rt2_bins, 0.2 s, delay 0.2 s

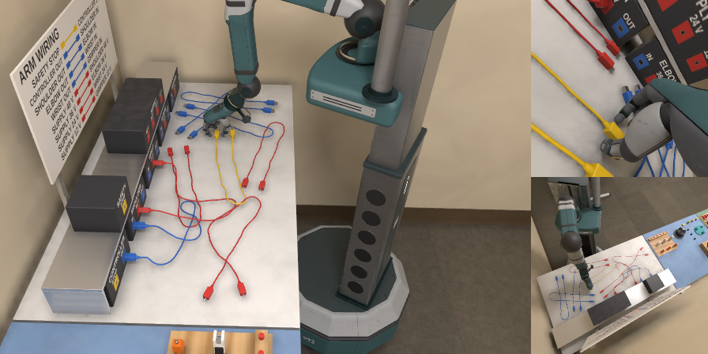R 486 126 815, 11 -17 -98, 85 52 0, 17, tips 15 24 124, 15 70 126, 7 43 74. Base. Camera -320 1226 1814, 36 -66 -66, -87 -49 1

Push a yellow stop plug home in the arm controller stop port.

0 128 128 128 128 128 128 237 128 130 128 129 125 128 128 128 128 128 128 128
